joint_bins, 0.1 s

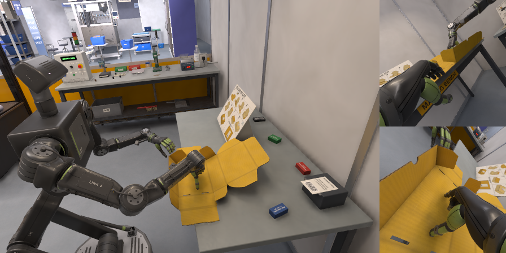R joints 57 16 -57 62 79 -66 -57, 565 -32 793, 10 -1 -100, 8 100 -1, 70, tips 17 -10 123, 15 105 124, 6 43 74, -10 40 66, -22 39 59. L joints -2 20 18 85 102 -70 -87, 446 260 772, 45 -57 -69, -44 54 -72, 60, tips 15 -10 125, 21 -84 126, 4 -84 125, -13 -85 121, -27 -87 109. Torso joints 387. Base. Camera 440 -845 1530, 12 87 -47, 98 -18 -8

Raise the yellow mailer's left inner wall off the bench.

128 128 128 128 128 128 128 145 128 128 128 128 128 128 128 128 128 128 128 128 128 128 128 126 120 131 125 126 138 118 158 128 128 128 128 128 128 128 128 128 128 128 128 128 128 128 128 128 128 128
